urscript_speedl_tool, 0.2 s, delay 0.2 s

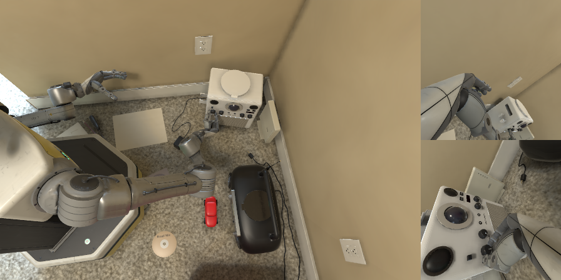R 90 1217 582, 10 0 100, 79 60 -8, 12, tips 15 30 134, 17 68 136, 7 48 67, -11 47 60. L -331 1012 607, 97 19 -18, -17 -9 -98, 104, tips 9 10 133, 25 -112 135, 6 -113 135, -11 -113 131. Camera 1394, 6 94 34, 100 -6 0

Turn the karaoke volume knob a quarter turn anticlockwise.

speedl(in_tool([0.002, -0.001, -0.012, -0.02, 0.04, -0.03]), a=5) # right
rq_move(210) # right
set_thumb([-0.005, -0.021, 0.000]) # right
set_index([0.000, 0.023, 0.000]) # right
set_middle([0.000, 0.000, 0.005]) # right
set_ring([0.000, 0.000, 0.000]) # right
speedl(in_tool([0.000, 0.000, 0.000, 0.00, 0.00, 0.00]), a=5) # left
rq_move(0) # left
set_thumb([0.000, 0.000, 0.000]) # left
set_index([0.000, 0.000, 0.000]) # left
set_middle([0.000, 0.000, 0.000]) # left
set_ring([0.000, 0.000, 0.000]) # left
